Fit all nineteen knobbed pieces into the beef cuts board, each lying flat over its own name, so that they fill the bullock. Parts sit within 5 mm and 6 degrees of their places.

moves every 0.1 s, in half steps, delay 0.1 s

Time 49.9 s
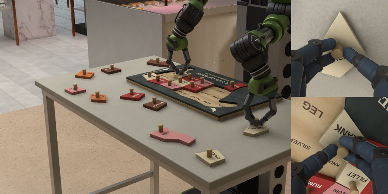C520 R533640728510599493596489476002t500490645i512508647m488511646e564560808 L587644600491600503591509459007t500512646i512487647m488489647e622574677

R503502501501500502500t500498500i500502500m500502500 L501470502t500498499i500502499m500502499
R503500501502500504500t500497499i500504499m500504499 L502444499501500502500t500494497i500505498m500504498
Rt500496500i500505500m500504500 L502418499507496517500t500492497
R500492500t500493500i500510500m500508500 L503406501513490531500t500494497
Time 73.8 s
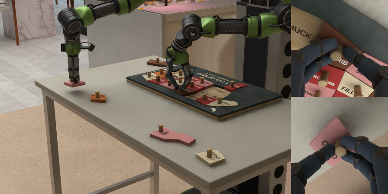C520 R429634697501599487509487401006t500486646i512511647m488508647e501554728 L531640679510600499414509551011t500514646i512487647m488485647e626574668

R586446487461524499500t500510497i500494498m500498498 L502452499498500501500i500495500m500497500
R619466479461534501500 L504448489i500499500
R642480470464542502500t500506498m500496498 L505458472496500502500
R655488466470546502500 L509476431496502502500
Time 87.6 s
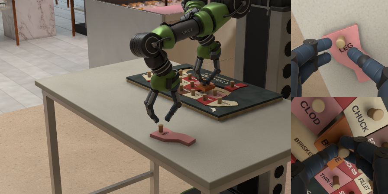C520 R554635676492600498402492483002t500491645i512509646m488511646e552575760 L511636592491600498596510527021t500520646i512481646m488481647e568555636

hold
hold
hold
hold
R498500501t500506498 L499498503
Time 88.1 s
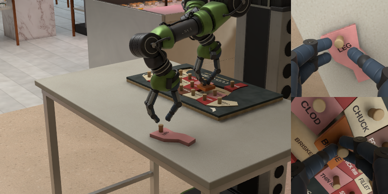C520 R555635676492600498402492483002t500490646i512508646m488510646e553575760 L511636592491600498596509527021t500520646i512481646m488481647e567554635

hold
R500500500 L500498504
hold
hold
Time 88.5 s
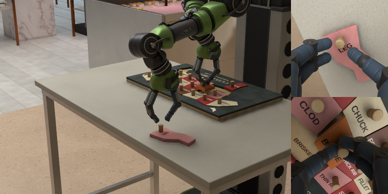C520 R554635676492600498402492483002t500491646i512508646m488511646e552575760 L511636592491600498596509527021t500520646i512481646m488481647e567554635

R501500502
hold
R501504502502498499500 L503510501
R503510501506498498500 L503524501
R504514500507498497500 L503534501
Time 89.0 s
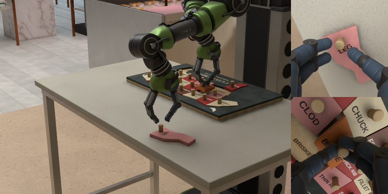C520 R554636676492600499402492483001t500491646i512508646m488511646e552575760 L511637592491600498596509527021t500520646i512481646m488481647e567554635

R502518499t500506497i500498499 L501534502t500496500i500503500m500503500
R500518500502498499500 L501526502t500495500i500505500m500505500
R500516500 L501514502t500495500m500505500
R500510500498498501500 Lt500494500i500505500m500505500
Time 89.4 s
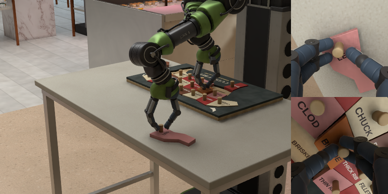C520 R554639676493600502402494481001t500491645i512509646m488511646e552575757 L511643592491600498596509527015t500516646i512484646m488484647e564551633

R500506500500498500500t500504498m500495498 Lt500495500i500505500m500505500
R500504500500498500500t500502500i500499500m500498500 L503496503t500494500i500505500m500505500
R500504500t500499500i500501500m500501500 L503492501t500499500i500502500m500505500
R500502500499500503500t500498500i500502500m500502500 L501470502i500500499m500506500
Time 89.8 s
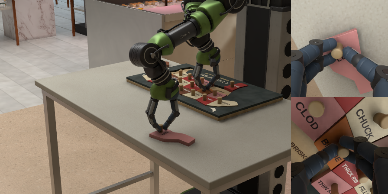C520 R554640676493600502402494480002t500490646i512509646m488511647e552575757 L511644592491600498596509527006t500512646i512488647m488489647e564551633

R501500502498500505500t500497500i500504500m500503500 L501446502498500501500m500506499
R501498502498500505500t500496500i500505500m500504500 L502430504495500513500t500495498i500503499m500502499
R503496503t500492500i500510501m500508500 L504424505490500528500t500491497i500505499m500502498
L509424505489500540500t500490496i500506499m500502498
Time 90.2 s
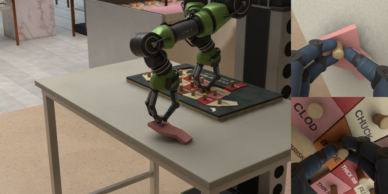C520 R554641675491600501402491480009t500487646i512513646m488515647e552575757 L510635592487599496595513527005t500512646i512488646m488492647e569555636

R503496503i500505501m500503500 L508424503488500544500m500504498
R501488502i500501500 L508422503488502544500t500493497i500507497
R501466502 L505412502488502542500i500508497
R498452501498500501500 L505416502489500535500t500494498
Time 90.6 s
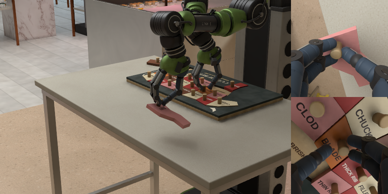C520 R554639676491600501402491480021t500481646i512519647m488519647e552575757 L511621592462592489589540524003t500510645i512488647m488491647e584566645

R499452498 L503442503
R495466493498498501500 L502474504498500510500
R487480484497496499500
R468492477496496502500 L499498503
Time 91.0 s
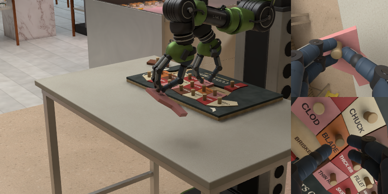C520 R554632675490600499403490480021t500481646i512519646m488519647e552575758 L511612592451586486583551523003t500510645i512488647m488492647e591569648

R445498473496496506500 L499496507499498503500
R419498478497494512500 L499494518498496505500
R394498491495494519500 L498494531496494506500
R374498506493494525500 L496494545497492508500
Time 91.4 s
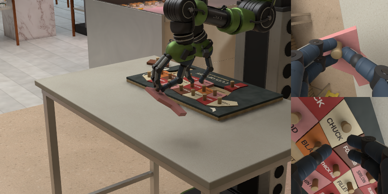C520 R543631670486599497404486477021t500481646i512519646m488519647e551575753 L511611593449585485581553524003t500510645i512488647m488492647e592570649

R361500525492494527500 L493492564497488508500
R357500542492496527500 L492492582498482510500
R358500559494496522500 L489494602497478508500
R364498573495496519500 L488494620497474508500
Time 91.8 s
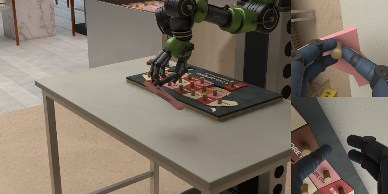C520 R518631674472596492408471475021t500481646i512519646m488519647e550575754 L509610605447582479576558529003t500510645i512488647m488492647e596572655

R372498587496496517500 L490496635498472505500
R379500599497496514500 L493498647499468503500
R388500609498496512500 L496500654500466500500
R398500618498496510500 L498500658502466499500
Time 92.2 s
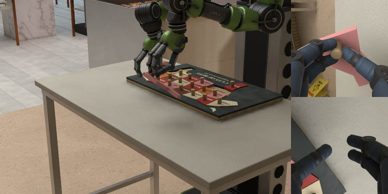C520 R495631689464593488411463473021t500481646i512519646m488519647e552575758 L507610629449580467568560541003t500510645i512488647m488492647e603574664

R408498626498496510500 L502500658503466501500
R420498634499496509500 L504500657503466501500
R432500642 L509502657506464498500
R446500647502498504500 L512506656508464494500
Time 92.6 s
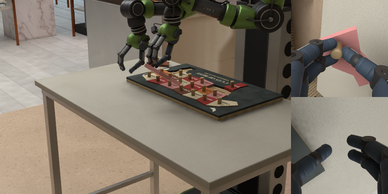C520 R478631712461591486414458472021t500481646i512519646m488519647e557575762 L508610656457580458558560555003t500510645i512488647m488492647e606574668

R461500652502498504500 L517508656512464493500
R473500655501496502500 L520512654515464489500
R489500657501496502500 L522516654520462487500
R503498655503496501500 L526520652527462486500
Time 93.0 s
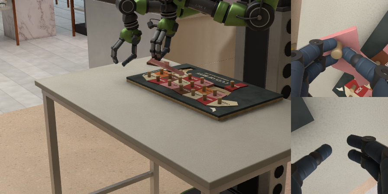C520 R471631738460590484415457470021t500481646i512519646m488519647e562574761 L511612684471585455546553571003t500510645i512488647m488492647e601573672

R520498654504496498500 L531522650531462487500
R537498652505496496500 L534524646538462486500
R554498647506496493500 L538532638544462486500
R572500637507496491500 L537536628548462486500
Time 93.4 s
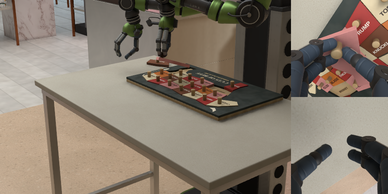C520 R474631766462591484415459467021t500481646i512519646m488519647e566574757 L517617711488594467531535588003t500510645i512488647m488492647e595572678

R590500625508496488500 L538532614544466490500
R605498607509496485500 L536522600534470494500
R616498583509494481500 L532512584521474498500
R617498554512494477500 L525504570509478501500
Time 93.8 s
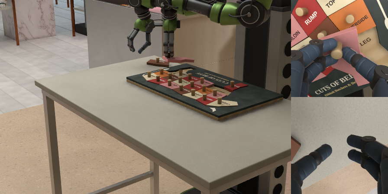C520 R490631787469594486413466463021t500481646i512519646m488519647e569573751 L524622732499599488514512598003t500510645i512488647m488492647e597572679

R607498526515494474500 L519502550503484501500
R587502504514496472500 L515512535502490499500
R562510493513496475500 L510534518502494499500t500495498
R541520489511498480500 L506550508t500496499i500507498m500502499
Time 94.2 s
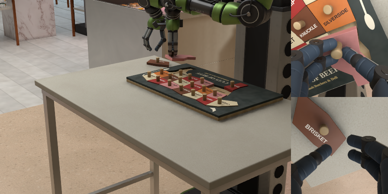C520 R508632792485598492411483459021t500481646i512519646m488519647e574571745 L527624741500600490504510599003t500510645i512488647m488492646e598572681

R522528491 L503550503
R510526493 L503538501
R506516498 L502520499t500495498i500506498
R504506498
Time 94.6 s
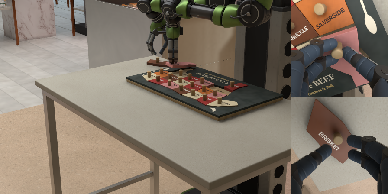C520 R512636791491600496410491457021t500481646i512519646m488519647e577571745 L527632742500600490504510599003t500511646i512489647m488492646e598572681

hold
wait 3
L503498497
R504498498
hold
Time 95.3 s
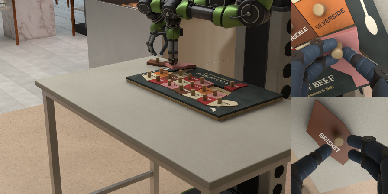C520 R512637791491600496410491457021t500481646i512519646m488519647e577571745 L527632741500600491504509599003t500511646i512488647m488492646e598572681

hold
hold
R502512499 L499510498508494488500
R504526498499500498500 L497518499516490476500
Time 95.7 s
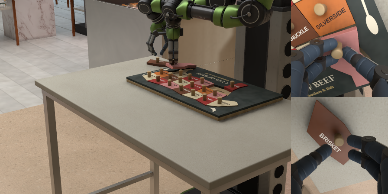C520 R512637791491600496410490457021t500481646i512519646m488519647e577571745 L527632741500600491504509599003t500511646i512488647m488492646e598572680

R502534499 L495522498515490478500
R502534499t500504500i500496500m500496500 L497518499510494487500
R502524499t500505500i500495500m500495500 L502518499503498497500
R504514498t500505500m500495500 L502516499
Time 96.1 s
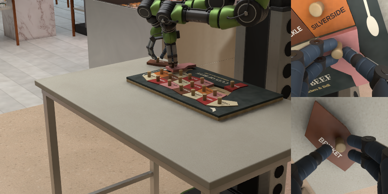C520 R512642791492600496410491458020t500481646i512518646m488518647e576571746 L527636741512599498499502600003t500511646i512488647m488492646e595571681

Rt500505500i500495500m500495500 L504516500
Rt500505500i500495500m500495500 L502514499
R502500499t500505500i500495500m500495500 L502512499
Rt500505500i500495500m500495500 L502508499
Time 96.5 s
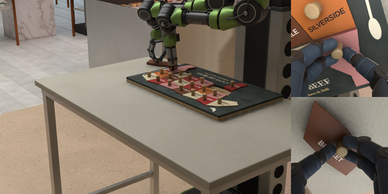C520 R512644791492600496410491458008t500487646i512512647m488512647e576571746 L527639741512599498499502600003t500511646i512488647m488492646e594571681

Rt500502499i500499499m500499499
Rt500505497i500497498m500497498
Rt500507496i500495497m500495497
Rt500506497i500495498m500495498
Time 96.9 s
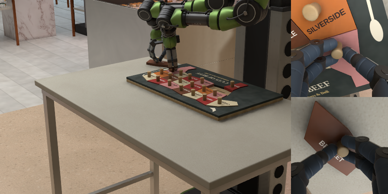C520 R512644791492600496410491458004t500490645i512511646m488511646e576571746 L527640741512599498499502600003t500511646i512488647m488492646e594571681

hold
R502496499 L502500499t500496499i500505498m500501500
R502484499 L502500499491500499500t500499500i500502500m500501500
R502468499 L503498501485500500500t500501500i500499500m500499500
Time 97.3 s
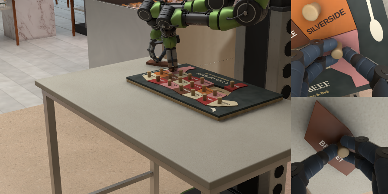C520 R512644791492600496410491458002t500491645i512510646m488510646e576571746 L527640741512599498499502600003t500511646i512488647m488492647e594571681

R503446501 Lt500502500i500498500m500498500
R504428500500500504500 Lt500503500i500497500m500496500
R504412500491500519500 L502498499t500505500i500496500m500495500
R500410500484500535500 L502490499t500508499i500492499m500490499
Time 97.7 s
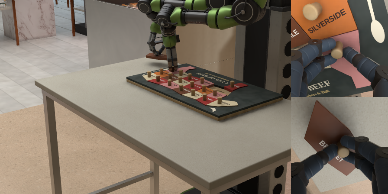C520 R512634791490599495410489457002t500491645i512510646m488510646e577571745 L527640741512599492499508600009t500513646i512486647m488489647e593571683

R478428505481504541500 L504466498499500503500t500506499i500495499m500490499
R445454504483506538500 L505442496500500504500t500502500i500499500m500496500
R403476483487510532500 L507422486499496509500t500508500i500493500m500492501
R376486449491514525500 L512416471499488509500t500515500i500486500m500486501
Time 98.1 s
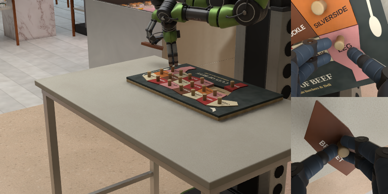C520 R506622791468594486414465462002t500491645i512510646m488510646e577569739 L527634741510599492499509600021t500519646i512481647m488481646e594571682

R373490406492514521500 L524412433498472512500
R388490372493512518500 L537412393497456512500
R415492343494510516500 L550412359496440511500
R439492328495510513500 L558414340497432508500
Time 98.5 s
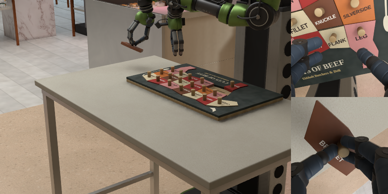C520 R483621775455588485417453471002t500491645i512510646m488510646e575572749 L531618728504600492480509598049t500534646i512468647m488468647e604574675

R464494320495510509500 L559428333497428503500
R483498318497508503500 L557448334498428501500
R507500319498508501500 L555472335497428499500
R528502321498508501500 L555488335497428499500
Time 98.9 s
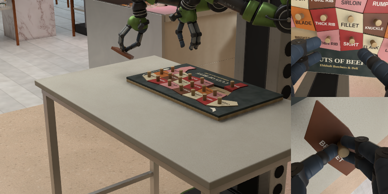C520 R476620743451586487417449476002t500491645i512510646m488510646e574572761 L541606699505600494440508580050t500534646i512467647m488467647e625574665

R551500324498508501500 L557498332497428499500
R568500327498506501500 L558500331497428499500
R587502337498506496500 L558502331497428499500
R602504347499506494500 L557502334497428499500
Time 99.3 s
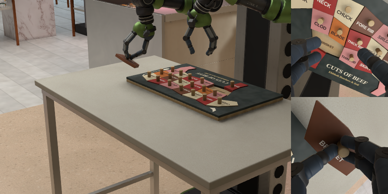C520 R484620712449586490417448480002t500491645i512510646m488510646e566573768 L550605670508600497412508547050t500534646i512467647m488467647e643571669

R618504360501506491500 L557502334497428499500
R631504370500506489500 L555502333497428499500
R645506386501508487500 L557502332497428499500
R654508402501508482500 L557502332497428497500
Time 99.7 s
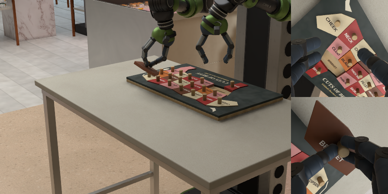C520 R505621687453588492414452484002t500491645i512510646m488510646e556574765 L560605640508600501400508505050t500534646i512467647m488467647e643569684

R665510423501508478500 L558502331497428497500
R673512441503508471500 L557502334497430499500
R679514465504510468500 L553500349497436499500
R677514487504510463500 L545500372497444499500
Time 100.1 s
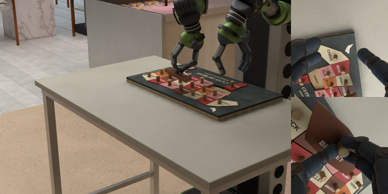C520 R534623673465594496407465488002t500491645i512510646m488510646e552575758 L569605611508600505408509462050t500534646i512467647m488467647e628572685

R671518518503512462500 L532500412497462499500
R653524543502514460500 L520500450497478499500
R609538558502514469500 L509498481
R565548555499512483500
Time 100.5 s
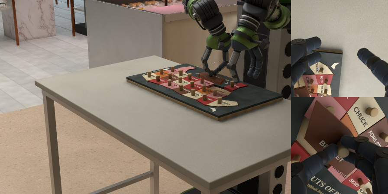C520 R563626675486599500401486495002t500491645i512510646m488510646e552575760 L574606596507600506418509443050t500534646i512467647m488467647e621574678

R527548538
R509540522 L498500501
R503524507
hold
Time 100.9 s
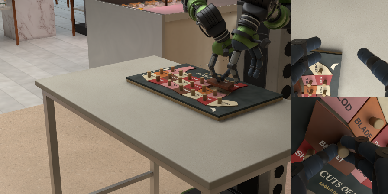C520 R569634682491600500400491499002t500491645i512510646m488510646e552574767 L574605596507600505419509443050t500534646i512467647m488467647e620574677

hold
hold
hold
hold
hold
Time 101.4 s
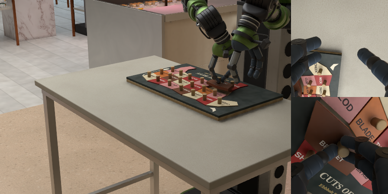C520 R569635681491600500400491499002t500491645i512510646m488510646e552574768 L574606596507600505419509443050t500534646i512467647m488467647e620574677

R499500503
L500498504
R500500504
hold
hold
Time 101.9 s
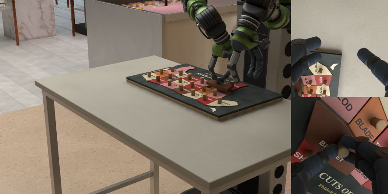C520 R569635682491600500400491499002t500491645i512510646m488510646e552574768 L574606596507600505419509443050t500534646i512467647m488467647e620574677

hold
R500502500501500497500
R499506498
R499508498501500497500
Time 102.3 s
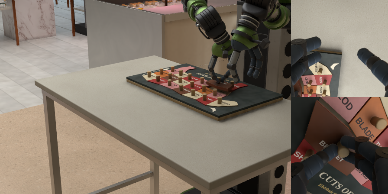C520 R569635682492600500400492499002t500491645i512510646m488510646e552574768 L574605596507600505419509443050t500534646i512467647m488467647e620574677

R500510500
R501512502
R499516503
R499516503
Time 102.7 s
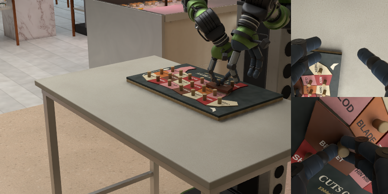C520 R568638681492600500400492499002t500491645i512510646m488510646e552574767 L574606596507600505419509443050t500534646i512467647m488467647e620574677

R501514502
R501510502
R501508502
R501504502
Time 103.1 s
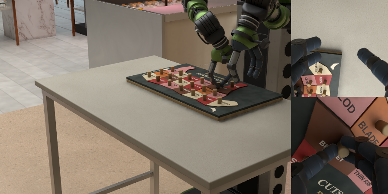C520 R568640681492600501400492499002t500491645i512510646m488510646e552574767 L574605596507600505419509443050t500534646i512467647m488467647e620574677

hold
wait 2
R501500502501500502500t500501499i500499499m500499499
Rt500495500i500504500m500504500
Rt500491501i500508501m500508501
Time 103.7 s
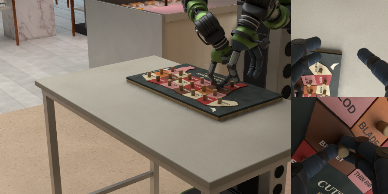C520 R568641681492600501400492499003t500490644i512510646m488510646e552574767 L574605596507600505419509443050t500534646i512467647m488467647e620574677

R501496502t500490501i500508501m500509501
R501490502t500493501
R501468502t500497500m500503500
R499444503t500497500i500504500m500503500
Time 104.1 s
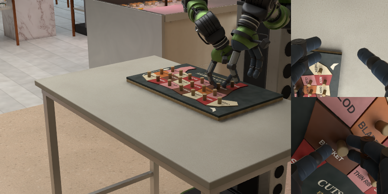C520 R568640681492600501400492499021t500480645i512518647m488519647e552574767 L574605596507600505419509443050t500534646i512467647m488467647e620574677

R489426505498504501500t500489500i500511500m500511500
R472418510498512501500t500486500i500514500m500514500
R434422524500526500500
R398430537500540500500
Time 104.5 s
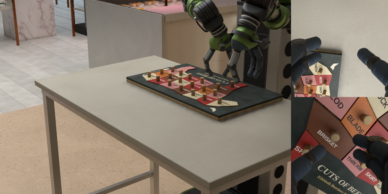C520 R565627682491600500400491503041t500470646i512529647m488529647e552574768 L574606596507600505419509443050t500534646i512467647m488467647e620574677

R369454556500550500500
R357478568501556502500
R354494582501558502500
R358500589501560502500
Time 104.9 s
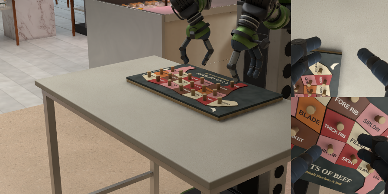C520 R542619692493600503406492533049t500466645i512533647m488533647e558573776 L574605596507600505419509443050t500534646i512467647m488467647e620574677

R362500598501560502500 L503500501
R367502605502560504500
R374502613502560504500
R379502619503560503500
